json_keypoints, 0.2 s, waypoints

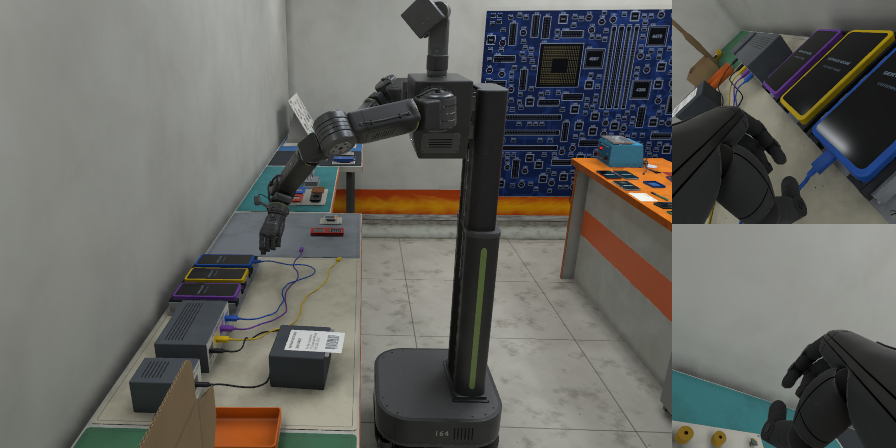R 504 -378 198, 50 -20 -84, 73 -41 54, 7, tips 15 25 91, 15 53 92, 6 37 62, -8 34 55, -18 33 50. L 554 289 62, 9 6 -99, -15 -99 -8, 7, tips 15 -25 90, 15 -53 92, 6 -37 62, -8 -34 55, -18 -33 50. Base. Camera 291 1730 681, 4 -94 -34, -100 -4 -1
{"right": {"points": [443.1, -353.4, 298.5, 493.7, -372.1, 190.5, 513.5, -383.1, 205.1], "thumb": [14.7, 25.4, 90.6], "index": [14.7, 53.3, 91.5], "middle": [5.5, 36.6, 62.1], "ring": [-8.1, 34.3, 55.1], "little": [-18.3, 32.6, 49.9]}, "left": {"points": [543.7, 281.2, 181.3, 552.2, 275.6, 61.0, 556.2, 302.2, 63.0], "thumb": [14.6, -25.4, 90.4], "index": [14.6, -53.3, 92.0], "middle": [5.6, -36.8, 62.4], "ring": [-8.1, -33.8, 55.1], "little": [-17.9, -32.7, 49.9]}, "base": [0.0, 0.0, 0.000]}

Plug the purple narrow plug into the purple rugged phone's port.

{"right": {"points": [443.2, -353.4, 298.4, 493.7, -372.1, 190.3, 513.7, -383.3, 205.0], "thumb": [14.6, 25.3, 90.5], "index": [15.0, 53.8, 91.6], "middle": [5.5, 36.6, 62.2], "little": [-18.1, 32.6, 50.0]}, "left": {"points": [522.4, 281.6, 196.7, 539.0, 273.5, 77.3, 547.8, 298.8, 79.9], "thumb": [14.6, -25.6, 90.4], "index": [14.6, -53.0, 92.0], "middle": [5.6, -36.9, 62.6], "ring": [-7.9, -33.7, 54.5], "little": [-17.4, -32.9, 49.1]}}
